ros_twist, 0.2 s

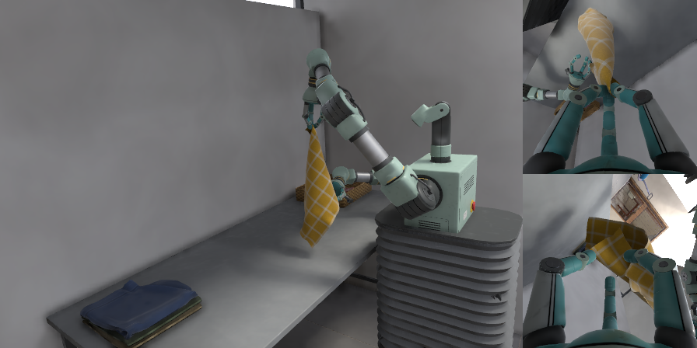R 478 -14 961, -24 94 -23, -30 15 94, 48, tips 0 -32 146, 28 16 147, -28 16 147. L 462 124 1315, 20 -4 -98, 25 97 2, 0, tips 0 7 148, 4 -7 147, -5 -5 147. Base. Camera -322 1380 1492, 63 -74 -24, -77 -63 -8

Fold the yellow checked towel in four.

right_twist: {linear: {x: 0.008, y: 0.011, z: -0.003}, angular: {x: 0.09, y: -0.24, z: 0.11}}
right_gripper: {position: 0.048}
right_thumb: {thumb_x: 0.000, thumb_y: 0.000, thumb_z: 0.000}
right_index: {index_x: 0.000, index_y: 0.000, index_z: 0.000}
right_middle: {middle_x: 0.000, middle_y: 0.000, middle_z: 0.000}
left_twist: {linear: {x: 0.005, y: -0.001, z: 0.001}, angular: {x: -0.06, y: -0.03, z: 0.22}}
left_gripper: {position: 0.054}
left_thumb: {thumb_x: 0.000, thumb_y: 0.000, thumb_z: 0.000}
left_index: {index_x: 0.000, index_y: 0.000, index_z: 0.000}
left_middle: {middle_x: 0.000, middle_y: 0.000, middle_z: 0.000}
cmd_vel: {linear: {x: 0.000, y: 0.000}, angular: {z: 0.00}}
